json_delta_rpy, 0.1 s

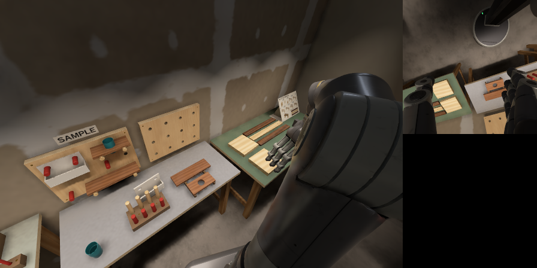R 363 -328 590, 0 0 -100, 0 100 0, 152, tips 0 -92 176, 30 90 178, 0 90 178, -30 90 178. Base. Head -13 38. Camera 22 137 1062, 77 -18 -62, -23 -97 0

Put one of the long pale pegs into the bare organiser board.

{"base": {"forward": 28.8, "left": -0.1, "turn_left": -0.3}}
